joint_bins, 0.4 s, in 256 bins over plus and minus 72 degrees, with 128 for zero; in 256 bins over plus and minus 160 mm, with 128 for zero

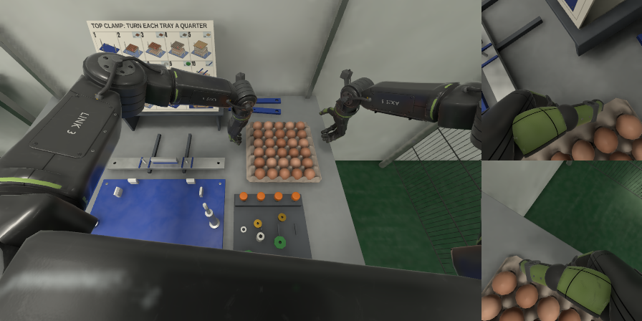R joints 91 33 -125 68 -83 51 -57, 595 -242 839, 11 58 -81, 12 -81 -57, 23, tips 80 53 99, 21 91 126, 4 91 125, -12 90 122, -28 89 109. L joints 86 11 -116 70 -95 62 -16, 559 25 834, 21 -55 -81, 5 -82 57, 23, tips 79 -53 100, 21 -91 126, 4 -91 125, -12 -90 122, -28 -89 109. Torso joints 457. Base. Camera 93 5 1409, 50 5 -86, 10 -99 0

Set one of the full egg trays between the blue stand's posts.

125 127 128 125 128 126 127 59 128 128 128 128 128 128 128 128 128 128 128 128 128 128 128 126 127 127 126 127 126 128 61 130 128 127 128 128 128 128 128 128 128 128 128 128 128 128 128 128 128 128
